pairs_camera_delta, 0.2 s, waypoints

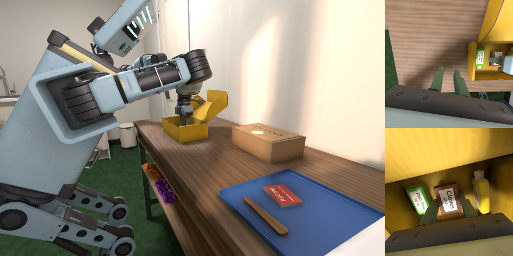R -38 1 989, 2 97 26, 44 22 -87, 49. L -145 -186 1135, 19 92 33, 20 29 -93, 24. Base. Camera 297, -3 -96 -26

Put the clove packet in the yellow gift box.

R: position x=+0 y=+10 z=+2 rotation rx=+0.1 ry=-0.1 rz=-0.1 grip=+9 | L: position x=-1 y=+0 z=+0 | base forward=+0 left=+0 turn_left=+0.0
